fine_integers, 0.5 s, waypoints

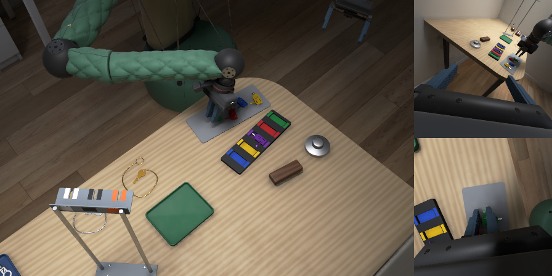R 682 -502 792, -6 -33 -94, -99 15 1, 15. L 816 -32 896, 29 -88 -38, -92 -37 15, 110. Camera 1289 -1071 1963, -40 36 -84, 71 70 -4
68222,-50221,79217,18666,-21703,3072,1544,81568,-3161,89626,18292,-11051,10969,11000

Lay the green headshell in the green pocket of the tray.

68119,-50152,77772,18574,-21781,3042,1544,81563,-3158,89629,18279,-11049,10984,11000
